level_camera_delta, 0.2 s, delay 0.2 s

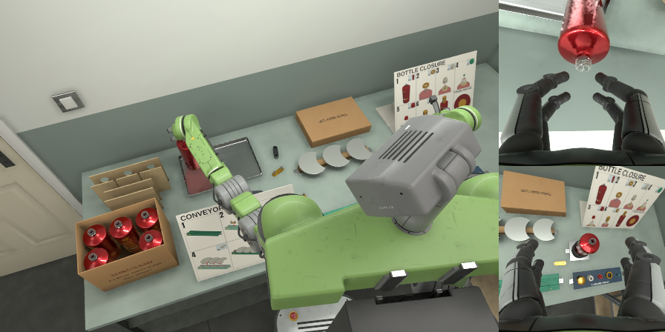R 572 937 819, 8 75 65, 93 -29 22, 126, tips 18 -74 147, 18 74 147, -18 74 147, -18 -74 147. L -342 1058 939, -30 74 60, -89 0 -46, 38, tips 18 27 147, 18 -27 146, -18 -26 146, -18 27 146. Base. Camera 1297, -5 82 58, 100 6 0

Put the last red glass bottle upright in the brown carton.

R500500500500500500500i500500500m500500500 L498515500500500500490t500495500i500505500m500504500r500496500 B500500500
